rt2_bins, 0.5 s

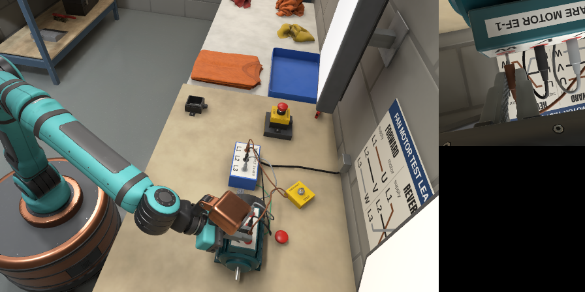R 859 -428 178, 91 -5 -41, 5 100 0, 10. Camera 744 -739 837, 6 67 -74, 100 -2 6

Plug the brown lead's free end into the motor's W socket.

0 127 128 116 128 128 128 255
